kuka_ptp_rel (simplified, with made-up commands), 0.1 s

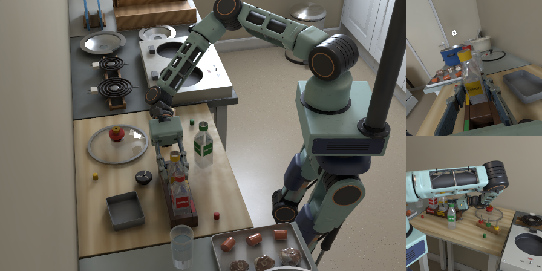R joints 43 82 51 91 16 58 -128, 474 200 951, -23 94 -25, 97 23 1, 43. Torso joints 436. Base. Camera 378 1264 1972, 1 -77 -64, -100 -1 0

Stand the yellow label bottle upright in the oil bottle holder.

PTP_REL {A1 -0.01, A2 -0.07, A3 -0.01, A4 0.04, A5 -0.02, A6 -0.02, A7 0.07}
GRIP(76.3)
